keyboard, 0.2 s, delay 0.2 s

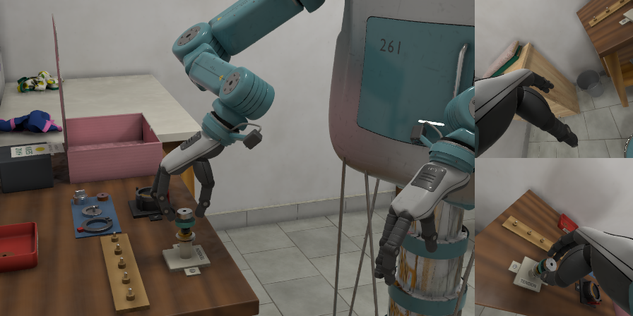R -87 411 912, 0 100 0, -100 0 -9, 32, tips 14 24 124, 24 70 125, 6 71 125. L 241 406 742, 0 100 0, 75 0 66, 96, tips 15 12 123, 21 -106 124, 4 -106 125. Camera 1306, 0 33 94, 100 0 0

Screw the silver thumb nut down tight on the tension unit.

R> d1 f1 w1 q23
